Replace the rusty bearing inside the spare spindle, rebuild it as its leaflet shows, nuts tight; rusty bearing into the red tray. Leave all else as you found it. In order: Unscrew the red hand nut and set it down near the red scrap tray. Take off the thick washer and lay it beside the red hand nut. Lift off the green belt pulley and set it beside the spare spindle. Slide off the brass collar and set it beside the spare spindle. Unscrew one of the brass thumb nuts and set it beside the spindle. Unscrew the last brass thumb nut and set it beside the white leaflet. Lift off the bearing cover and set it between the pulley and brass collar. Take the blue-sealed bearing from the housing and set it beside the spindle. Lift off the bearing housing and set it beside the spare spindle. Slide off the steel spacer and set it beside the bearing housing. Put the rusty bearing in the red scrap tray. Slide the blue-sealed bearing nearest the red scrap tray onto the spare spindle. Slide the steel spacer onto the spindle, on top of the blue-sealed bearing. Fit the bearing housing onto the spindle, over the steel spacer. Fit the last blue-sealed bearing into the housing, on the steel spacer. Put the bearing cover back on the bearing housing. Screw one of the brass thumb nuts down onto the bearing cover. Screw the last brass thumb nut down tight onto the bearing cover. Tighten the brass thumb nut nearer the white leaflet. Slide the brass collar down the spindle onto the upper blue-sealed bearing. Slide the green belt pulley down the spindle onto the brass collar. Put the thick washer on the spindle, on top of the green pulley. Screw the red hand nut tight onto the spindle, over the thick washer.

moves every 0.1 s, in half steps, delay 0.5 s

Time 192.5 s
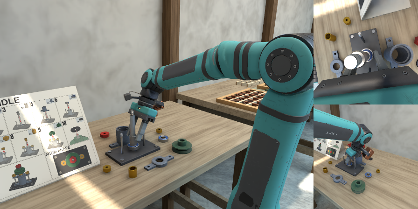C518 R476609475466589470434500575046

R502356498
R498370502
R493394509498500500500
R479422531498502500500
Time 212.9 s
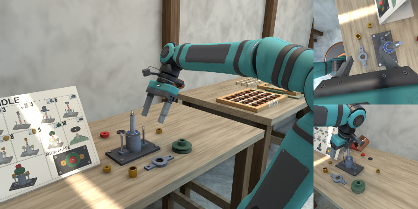C518 R496585458465589470434500575078

R502546498
hold
hold
R500504500
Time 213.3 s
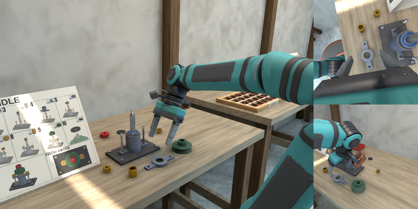C518 R501603454466589470434500575078

hold
R500502500
hold
hold
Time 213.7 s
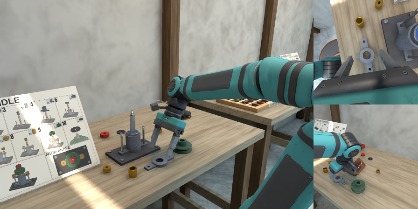C518 R502612453466589470434500575078

hold
R500516500
R500530500
R500544500
R500548500
R502546500
R502540498
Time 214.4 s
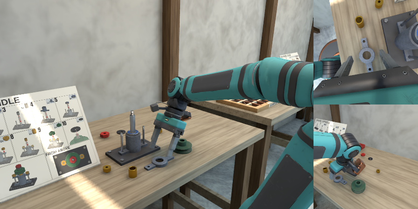C518 R502612454466589470434500575078

R502526500
R500514498500500500460
R500506500500500500460
R500504500500500500460
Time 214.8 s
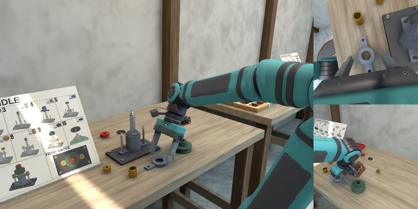C518 R502618454466589470434500575078

R500502500500500500490
R500502500502500500490
R500502500502500500490
hold
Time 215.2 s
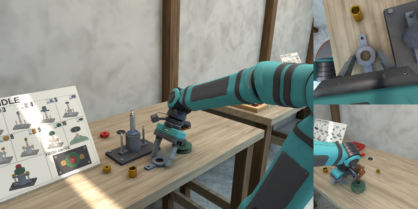C518 R502622454466589470434500575058

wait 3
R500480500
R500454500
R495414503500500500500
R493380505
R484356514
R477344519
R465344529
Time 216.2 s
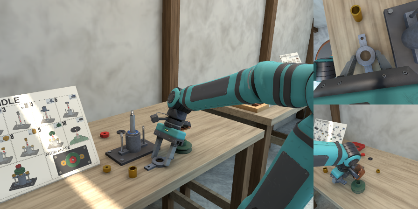C518 R502622454466589470434500575058

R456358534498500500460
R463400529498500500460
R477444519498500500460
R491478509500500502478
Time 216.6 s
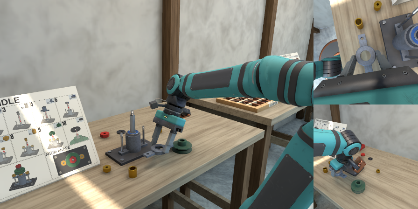C518 R501607454466589470434500575058

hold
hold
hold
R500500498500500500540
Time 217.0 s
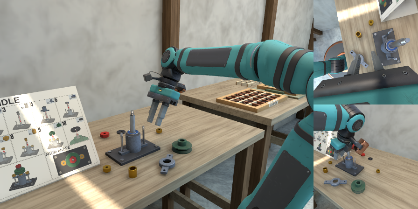C518 R495585459467589470434500575022

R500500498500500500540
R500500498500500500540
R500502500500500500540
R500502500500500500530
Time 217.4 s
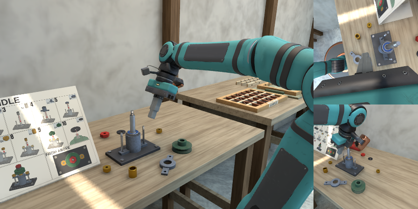C518 R494582460466589470434500575000

hold
hold
R516514490500492500500
R532532478500482500500
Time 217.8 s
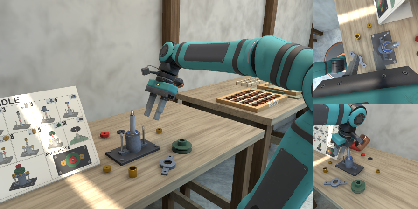C518 R494582460466589470434500575048

R552558464500460500500
R565580457500442500500
R565596455500428500500
R559602460500426500500
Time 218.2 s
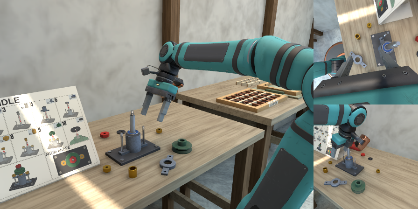C518 R494582460466589470434500575078

R544600468500432500500
R530594478500444500500
R518580488500460500500
R512568494500474497500
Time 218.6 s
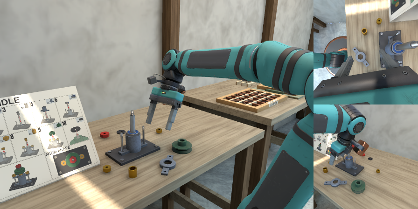C518 R501591455472589464420500560078

R505544497
hold
R501510499
hold
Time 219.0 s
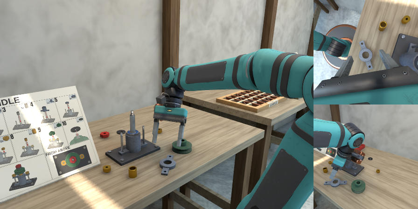C518 R508606450486589457404499529078

hold
hold
hold
hold
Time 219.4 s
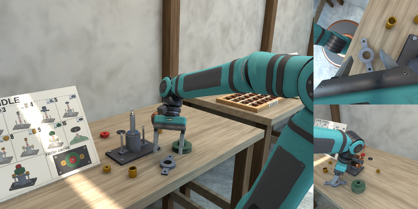C518 R509612450491589455402500521078

hold
R500516500
R500530500
R500544500
R501548499
R500546500501500501500
R501540499
hold
